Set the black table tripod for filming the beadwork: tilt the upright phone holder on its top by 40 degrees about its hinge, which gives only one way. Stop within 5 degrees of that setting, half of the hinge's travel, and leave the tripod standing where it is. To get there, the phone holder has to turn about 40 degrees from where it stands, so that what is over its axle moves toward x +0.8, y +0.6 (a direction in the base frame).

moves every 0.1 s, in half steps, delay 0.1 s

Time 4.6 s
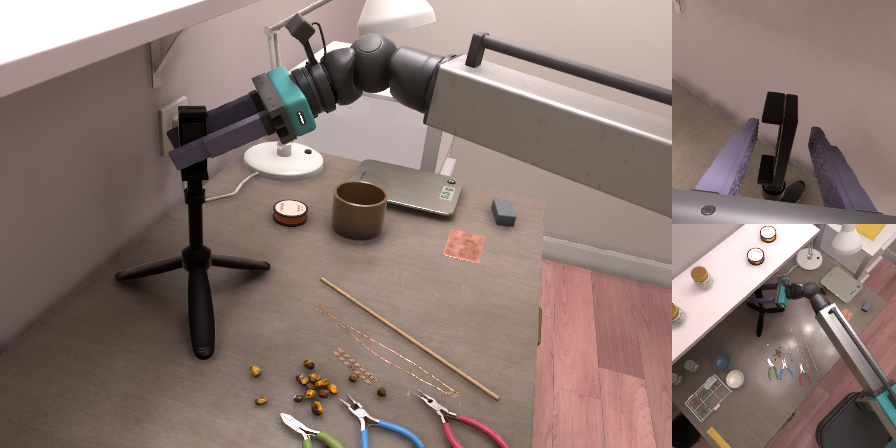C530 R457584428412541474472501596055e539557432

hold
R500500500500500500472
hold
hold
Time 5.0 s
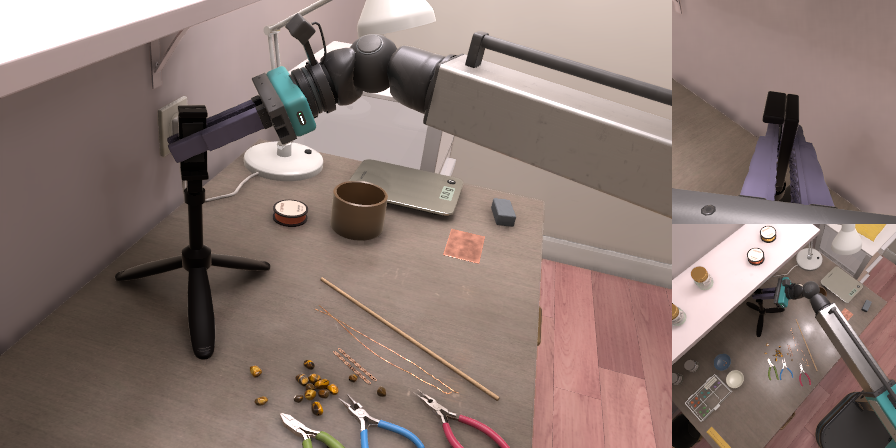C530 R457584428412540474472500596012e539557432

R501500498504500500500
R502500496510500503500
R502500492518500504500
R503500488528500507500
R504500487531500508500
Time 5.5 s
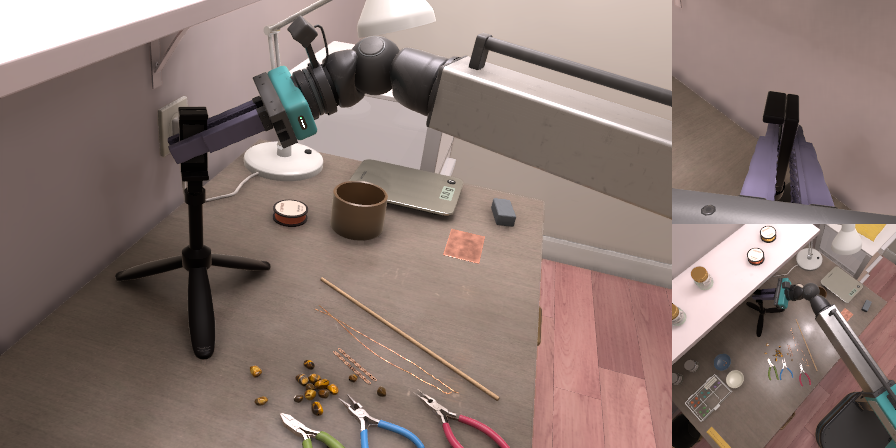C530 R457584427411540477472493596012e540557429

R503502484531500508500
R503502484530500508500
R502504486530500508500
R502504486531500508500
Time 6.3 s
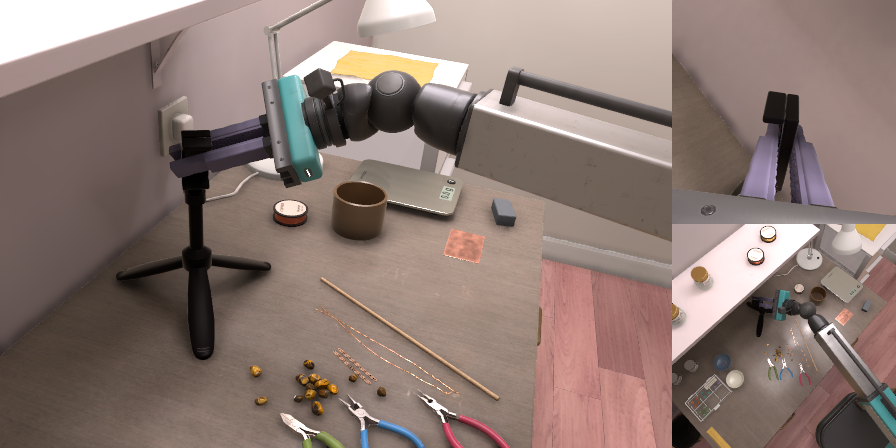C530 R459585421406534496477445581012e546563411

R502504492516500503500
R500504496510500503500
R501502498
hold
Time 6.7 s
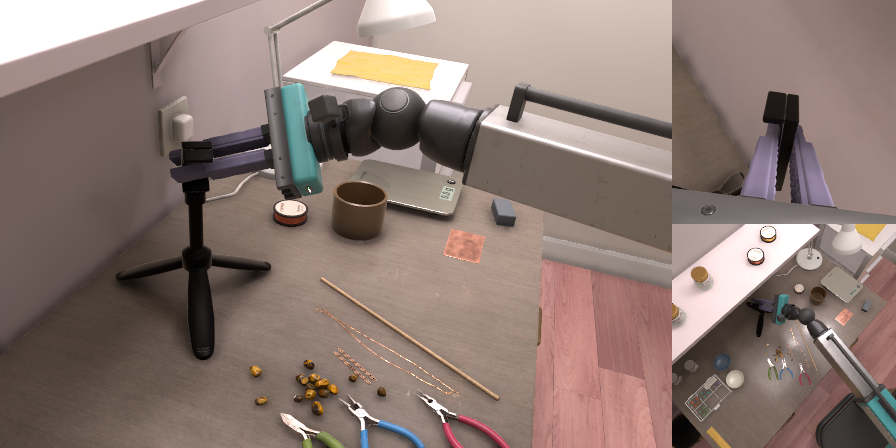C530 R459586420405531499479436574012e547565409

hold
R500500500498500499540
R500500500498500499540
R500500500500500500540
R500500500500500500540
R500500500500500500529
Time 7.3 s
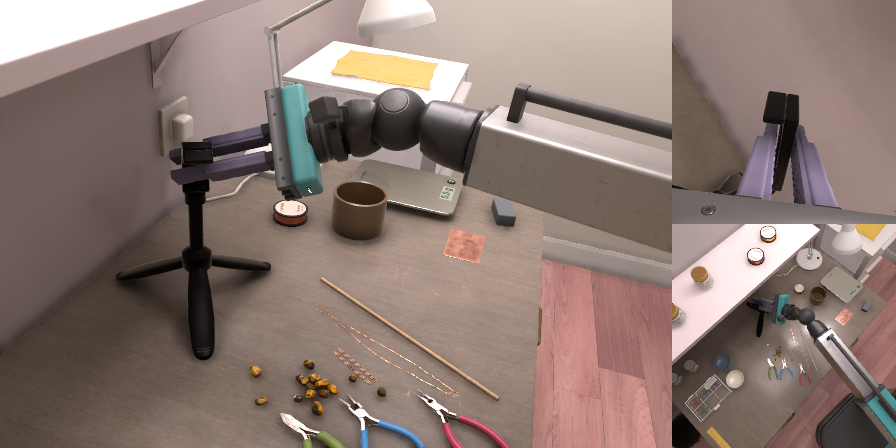C530 R459586420405531499479436574037e547565409

hold
R504498500
R521492499
R543484498
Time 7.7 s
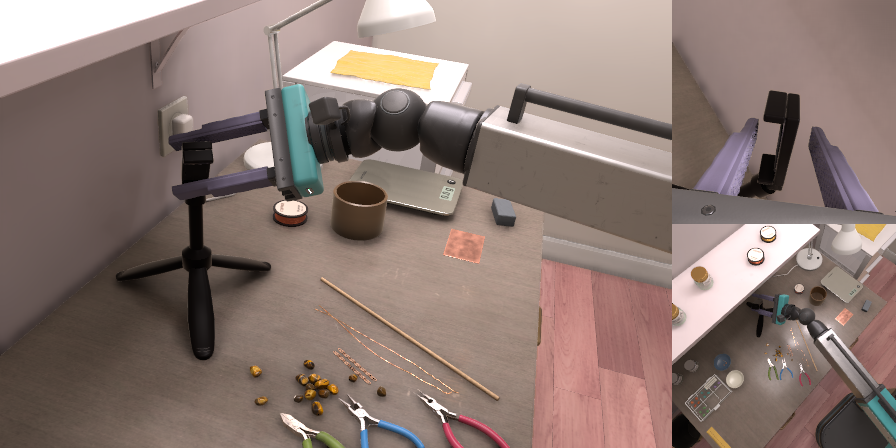C530 R459586420405531499479436574055e548565409

R570476498
R588472498
R595468497
R591468499
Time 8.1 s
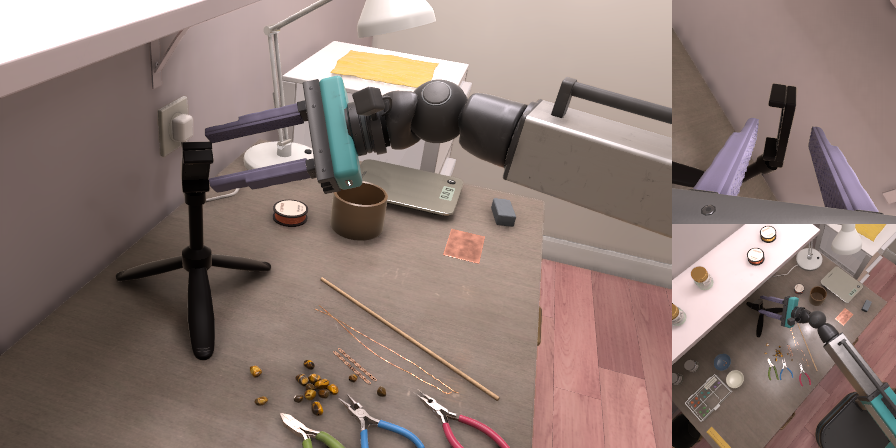C530 R473582420405531499479436574055e561561408

R572476499
R551484500
R525490499
hold
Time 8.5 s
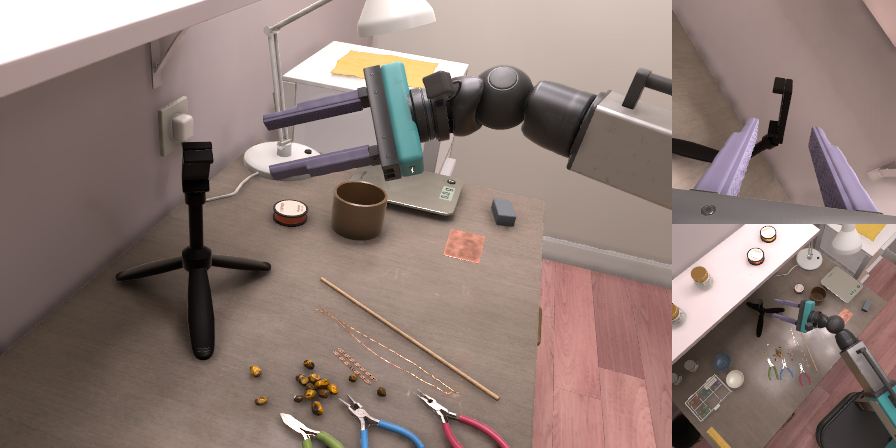C530 R489576420405531499479436574055e576557407

hold
hold
hold
hold
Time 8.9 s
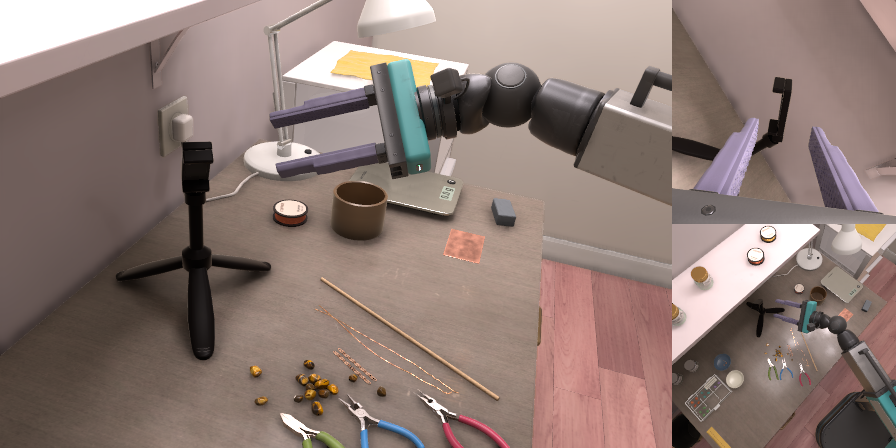C530 R490576420405531499479436574055e577556407

hold
hold
hold
hold
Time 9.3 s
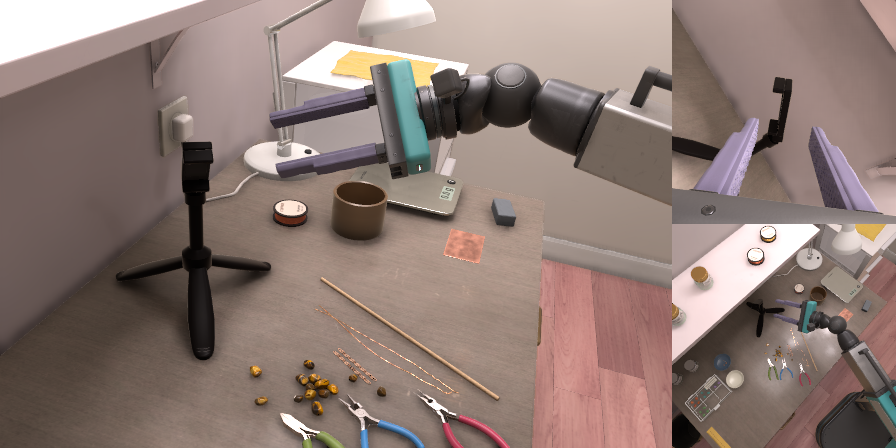C530 R490576420405531499479436574055e577556407

hold
hold
hold
hold
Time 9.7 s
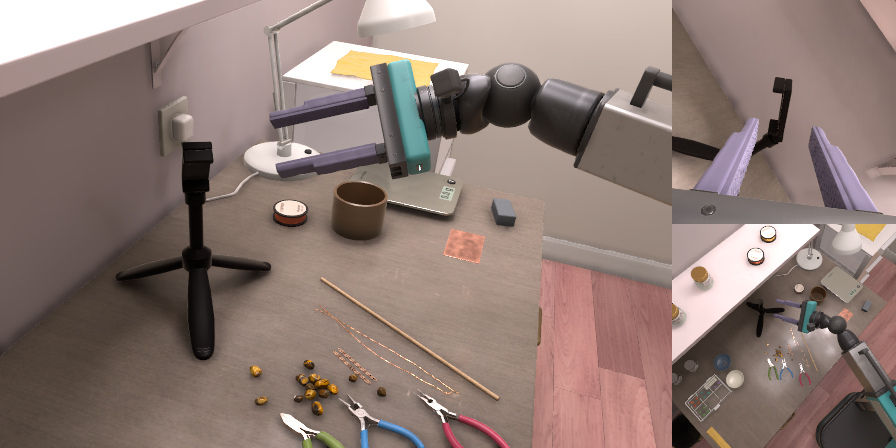C530 R490576420405531499479436574055e577556407

done
